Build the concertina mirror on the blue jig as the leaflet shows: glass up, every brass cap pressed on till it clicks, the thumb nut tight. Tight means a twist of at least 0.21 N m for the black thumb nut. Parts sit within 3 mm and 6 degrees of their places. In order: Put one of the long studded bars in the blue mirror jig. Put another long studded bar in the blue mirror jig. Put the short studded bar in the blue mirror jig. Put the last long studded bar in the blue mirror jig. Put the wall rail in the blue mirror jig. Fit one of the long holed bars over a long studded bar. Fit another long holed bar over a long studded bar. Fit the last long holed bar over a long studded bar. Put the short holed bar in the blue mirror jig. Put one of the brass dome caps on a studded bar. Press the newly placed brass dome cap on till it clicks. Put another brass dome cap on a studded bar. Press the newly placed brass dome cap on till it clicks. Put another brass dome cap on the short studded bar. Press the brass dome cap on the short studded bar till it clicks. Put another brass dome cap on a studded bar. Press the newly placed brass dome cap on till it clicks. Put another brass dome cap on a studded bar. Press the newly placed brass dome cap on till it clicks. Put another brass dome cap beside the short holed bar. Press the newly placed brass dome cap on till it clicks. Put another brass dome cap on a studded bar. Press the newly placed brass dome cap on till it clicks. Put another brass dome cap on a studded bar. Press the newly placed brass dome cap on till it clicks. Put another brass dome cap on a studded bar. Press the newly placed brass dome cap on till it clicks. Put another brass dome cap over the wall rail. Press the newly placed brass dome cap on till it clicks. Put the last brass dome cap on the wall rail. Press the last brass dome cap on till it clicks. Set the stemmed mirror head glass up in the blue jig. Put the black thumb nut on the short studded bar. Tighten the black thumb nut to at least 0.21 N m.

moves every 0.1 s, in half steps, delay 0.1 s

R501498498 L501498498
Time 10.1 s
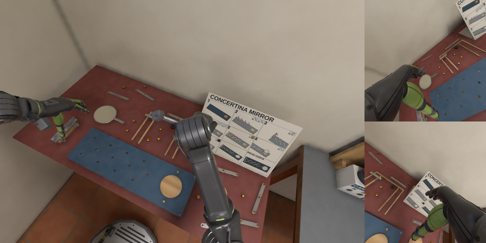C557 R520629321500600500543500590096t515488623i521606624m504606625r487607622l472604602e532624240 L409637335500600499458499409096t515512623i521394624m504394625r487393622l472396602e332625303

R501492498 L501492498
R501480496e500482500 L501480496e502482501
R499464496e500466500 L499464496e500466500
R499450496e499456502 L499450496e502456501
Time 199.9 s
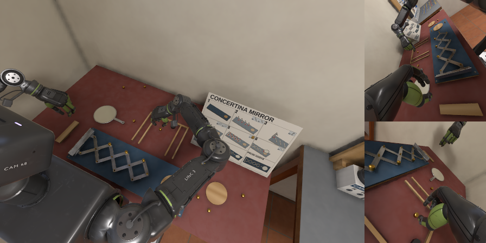C557 R482696372497600500401497513016t515525624i515568626m506544574r490540566l478539560e536634303 L372671368500600500400500508021t515471624i524435625m506434625r490460566l478461560e301619316

R503518499501498498500
hold
R501500498
hold
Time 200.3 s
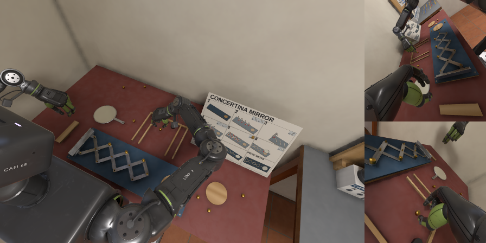C557 R482700372498600500401498512016t515525624i515568626m506544574r490540566l478539560e533636305 L373671368500600500400500508021t515471624i524435625m506434625r490460566l478461560e301619315

R503502497
R503514497501500503500
R503526499
R501528498
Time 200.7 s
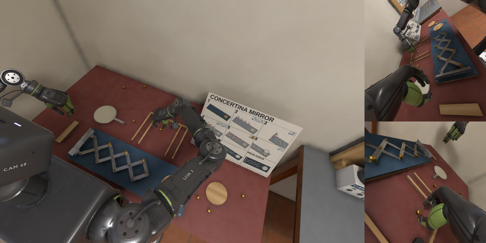C557 R483702372497600501401497512016t515525624i515568626m506544574r490540566l478539560e533638305 L372671368500600500400500508021t515471624i524435625m506434625r490460566l478461560e301619316

R499524497
R499518497
R501512498
R501510496
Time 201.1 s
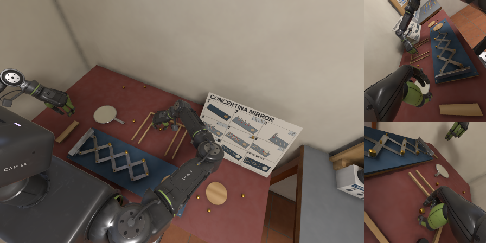C557 R483707373497600501401497512016t516525624i515568626m506544574r490540566l478539560e532641305 L372671368500600500400500508021t515471624i524435625m506434625r490460566l478461560e301619316

R501508496t499501501
R501504496
Rt499503501i500494500
R499502496t499505500
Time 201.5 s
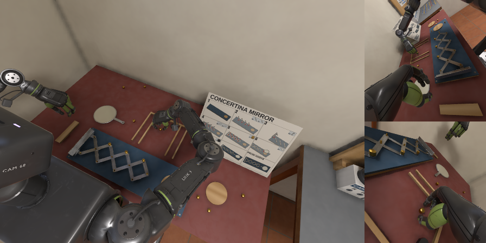C557 R483707373497600501401497512015t516526625i515568626m506544574r490540566l478539560e532641305 L373671368500600500400500508021t515471624i524435625m506434625r490460566l478461560e301619316

R499502496t499506500i500494500
Rt500507500i501493500
Ri501494500
R499500497t500507499i501493499
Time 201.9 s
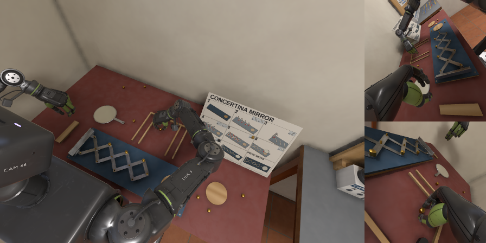C557 R483706373497600501401497512008t515529625i516560626m506544574r490540566l478539560e532641305 L373671368500600500400500508021t515471624i524435625m506434625r490460566l478461560e301619316

Rt500508499i501493500
Rt500505499i500496499
Rt500509497i501492497m500500499r500500498l501500499
Rt501511496i502489495m500500497r500500497l501500497
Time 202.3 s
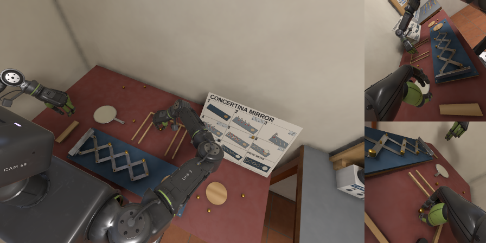C557 R483706373497600501401497512004t515532625i516557627m506544574r490540566l478539560e532641305 L372671368500600500400500508021t515471624i524435625m506434625r490460566l478461560e301619316

hold
R501500496t501512498i501490497m500500497r500500497
Rt501509499i501493499m500500497r500500497l500500498
Ri501492498m500500497l500500498
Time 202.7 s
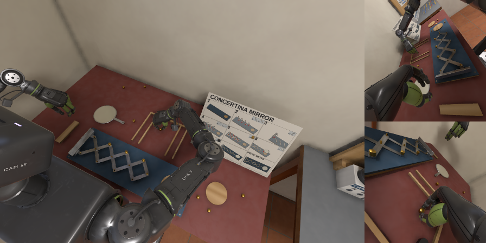C557 R483706373497600501401497512003t515533625i516557626m506544571r490540562l479539557e532641305 L373671368500600500400500508021t515471624i524435625m506434625r490460566l478461560e301619316

Rt501509498i501490497m500500497r500501498l500501498
R501496498t502510497i502488496
R501490498t502511497m500500498r500501499l500501498
R501480496t502509497i502491497r500501498
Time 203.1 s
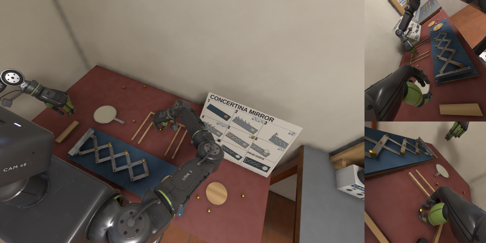C557 R483706373497600501401497512003t515533625i516557627m506544567r490541560l479540555e532641305 L372671368500600500400500508021t515471624i524435625m506434625r490460566l478461560e301619316

R499462496t501508498r500501499l500500499
R494446492m500500501l500500501
R482432483500496500500t501509498r500500501
R464432469500492500500i500492498e511464499
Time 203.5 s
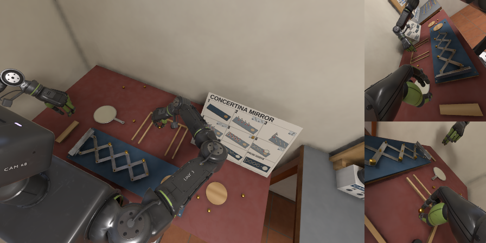C557 R481698371497600501401497512003t515532625i517556626m506544567r490541559l478540554e534637304 L373671368500600500400500508021t515471624i524435625m506434625r490460566l478461560e301619316

R440450452500488500500e510470497
R426472439500488500500e504484499
R419488434499488502500e499492504
R415494433499488502500
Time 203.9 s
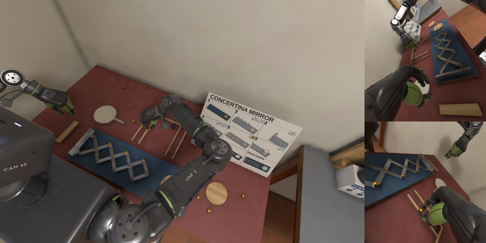C557 R468689361497600501400497503003t515533625i516557627m506544567r490541560l478540554e536632303 L372671368500600500400500508021t515471624i524435625m506434625r490460566l478461560e301619316

R416498431499488502500
R416498431500488500500
R415496433500488500500e476492526
R415496433500488500500e471492530
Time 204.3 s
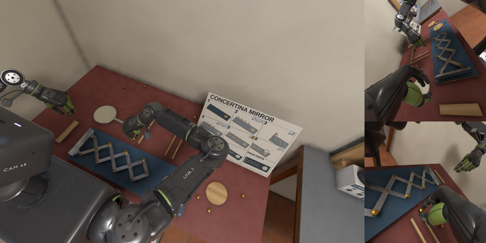C557 R450689347497600500400497494003t515533625i516557627m506544567r490541560l478540554e534631306 L373671368500600500400500508021t515471624i524435625m506434625r490460566l478461560e301619316

R417500434499488502500e466494533
R421504435499488502500
R433510443500488500500
R448518455500490500500
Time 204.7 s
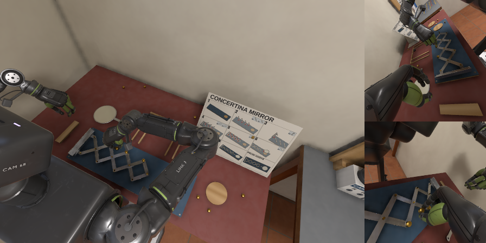C557 R432689333497600500401497485003t515533625i516557627m506544567r490541560l478540554e527629312 L372671368500600500400500508021t515471624i524435625m506434625r490460566l478461560e301619316

R467526472499494502500
R484528486
R496518494
R499504496502498501500
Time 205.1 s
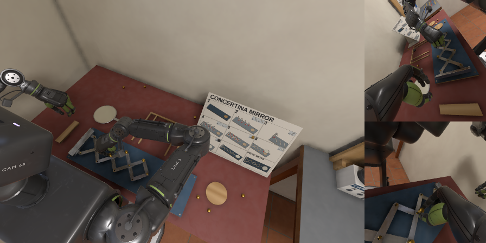C557 R426695329497600499402497482003t515533625i516557627m506544568r490541560l478540554e521633316 L372671368500600500400500508021t515471624i524435625m506434625r490460566l478461560e301619316

hold
hold
R501498498
R500502500
R502506501
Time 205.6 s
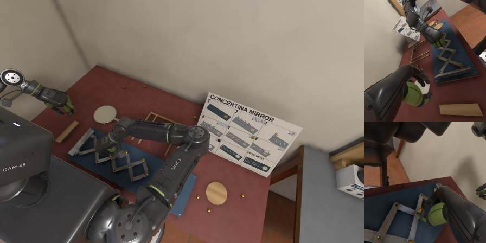C557 R426695329497600500402497481003t515533625i516557627m506544568r490541560l478540554e521633316 L372671368500600500400500508021t515471624i524435625m506434625r490460566l478461560e301619316

R502506501
R502506501
R500508500
R501510498
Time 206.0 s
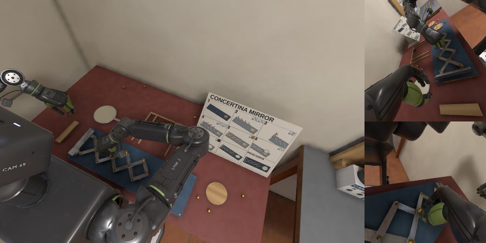C557 R426697329496600500402496481003t515533625i516557627m506544568r490541560l478540554e521635316 L373671368500600500400500508021t515471624i524435625m506434625r490460566l478461560e301619316

R501508498
R501506496
R501506496t501508498i502490497
R501498498t502509498i502489496
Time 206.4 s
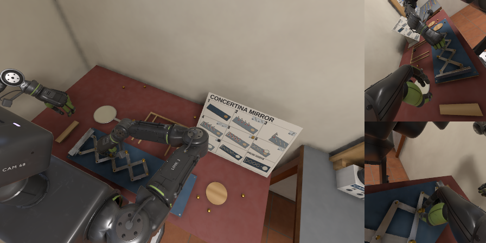C557 R425698329496600500402496481002t514533625i516557627m506544568r490541560l478540554e520636316 L372671368500600500400500508021t515471624i524435625m506434625r490460566l478461560e301619316

R501496496i502488496m500500499r499500499l501500499
hold
Rt502511497m500500498r500501499
Ri502490497r500501499
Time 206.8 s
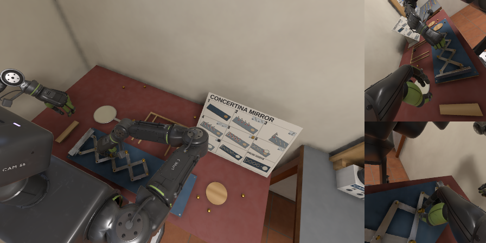C557 R425698329497600500402497481003t515532626i516556626m506544567r490541559l479540554e520636316 L372671368500600500400500508021t515471624i524435625m506434625r490460566l478461560e301619316

hold
hold
R501494496
R503490497
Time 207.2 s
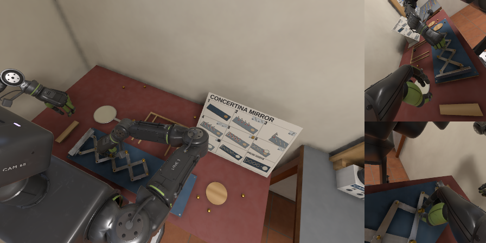C557 R425698329497600500402497481003t515533625i517556627m506544566r490542559l479540553e520636316 L373671368500600500400500508021t515471624i524435625m506434625r490460566l478461560e301619316

Rt502511497i501488496m500501499r500500499l500501499
R501496498
hold
Rt502512497r500501499l500500499
